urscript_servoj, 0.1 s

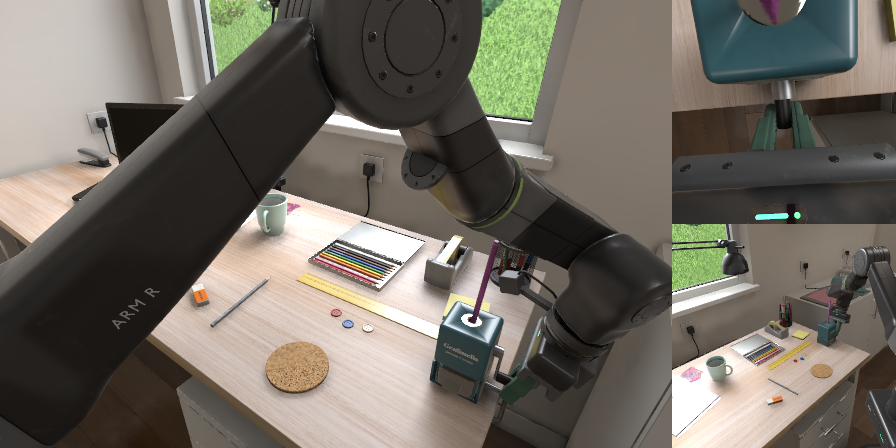R joints 76 63 56 16 72 -127, 209 -592 769, 22 22 -95, 70 -71 0, 15. Torso joints 391. Camera -108 -286 1216, 88 -15 -46, -16 -99 1
servoj([1.3198, 1.0913, 0.9744, 0.2855, 1.2491, -2.2119])
rq_move(221)
set_torso([0.391])

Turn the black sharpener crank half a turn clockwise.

servoj([1.3293, 1.0693, 1.0129, 0.2855, 1.2346, -2.2239])
rq_move(228)
